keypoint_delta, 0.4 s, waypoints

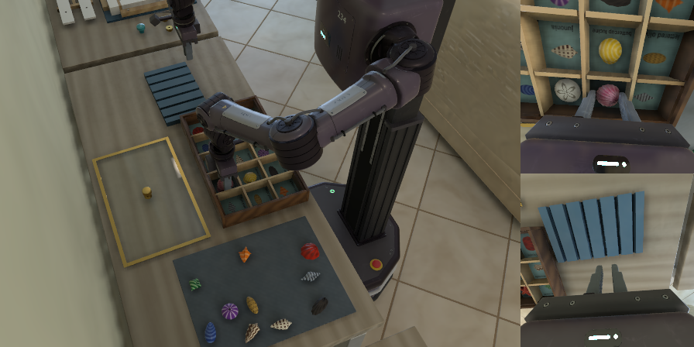R -228 1066 1331, 0 100 0, -37 0 93, 16. L -97 1162 889, 0 100 0, 35 0 -94, 43. Base. Camera 1198, 0 79 62, 100 0 0

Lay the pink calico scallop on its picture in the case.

R500500500499501500499500500 L500509500499500504503500495 B500501500
